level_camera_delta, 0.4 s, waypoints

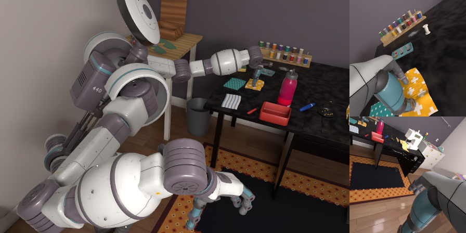R 131 610 473, 0 100 0, 90 0 43, 119, tips 21 -14 152, 30 130 154, 6 130 155. L 561 873 1713, 1 100 0, -40 0 -92, 26, tips 21 -26 153, 22 -91 155, 8 -54 93. Base. Camera 1643, 3 56 83, 100 -5 0

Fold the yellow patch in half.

R500500500t500500500i500500500 L500503499499500501493t500496500i500505500m500500501
